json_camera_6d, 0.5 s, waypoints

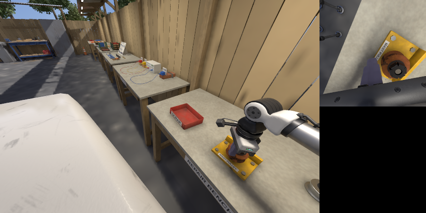R 302 192 445, 1 81 59, 28 -56 77, 0. Base. Camera 537, 0 -81 -59
{"arm": {"position": [0.302, 0.192, 0.445], "rotation": [-0.959, -0.161, 0.235, 0.285, -0.564, 0.775], "gripper": 0.000}, "base": [0.000, 0.000, 0.000]}

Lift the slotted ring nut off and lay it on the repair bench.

{"arm": {"position": [0.368, 0.161, 0.468], "rotation": [-0.958, -0.164, 0.235, 0.286, -0.558, 0.779], "gripper": 0.045}, "base": [0.000, 0.000, 0.000]}
